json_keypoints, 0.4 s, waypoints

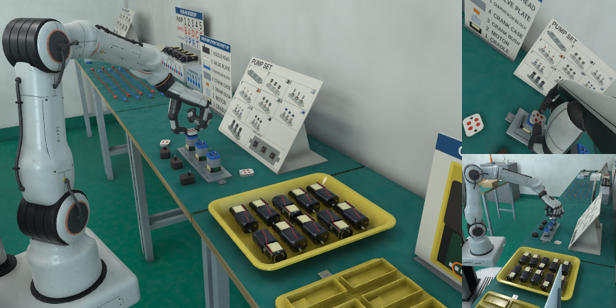R 583 214 74, 0 0 -100, 96 -27 0, 13, tips 24 43 155, 25 90 156, 9 64 89, -14 61 80, -31 60 72. Base. Camera -145 -846 585, 59 69 -42, 76 -65 -2
{"arm": {"points": [583.3, 214.8, 194.2, 567.2, 218.9, 74.2, 598.7, 210.0, 74.2], "thumb": [24.5, 43.0, 154.7], "index": [24.8, 90.0, 156.1], "middle": [9.0, 64.1, 88.7], "ring": [-14.2, 60.6, 79.8], "little": [-31.3, 59.7, 71.9]}, "base": [0.0, 0.0, 0.000]}

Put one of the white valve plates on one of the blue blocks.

{"arm": {"points": [583.5, 214.8, 187.4, 573.5, 217.1, 67.4, 592.7, 211.7, 67.3], "thumb": [25.5, 55.5, 149.8], "index": [26.9, 78.1, 151.0], "middle": [9.1, 64.1, 88.6], "ring": [-14.8, 60.2, 80.0], "little": [-30.8, 59.7, 71.8]}, "base": [0.0, -0.2, 0.000]}
